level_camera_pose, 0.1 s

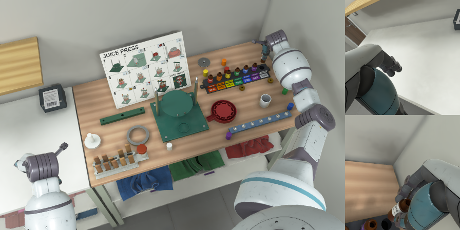R 488 1276 1194, -1 100 1, 34 -1 94, 18, tips 21 39 153, 34 78 155, 9 77 154. L -511 1114 448, 0 100 0, 91 0 -41, 119, tips 21 13 152, 30 -130 154, 6 -130 154. Base. Camera 1406, -1 84 54, 100 1 0
R622819548499600501534499594018t500500500i500500500m500500500 L372778362500600500591500459119t500500500i500500500m500500500 B500500500

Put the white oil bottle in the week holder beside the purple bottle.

R622821546500600500534500594003t502512497i499493498m500495498 L372779362500600500591500459119
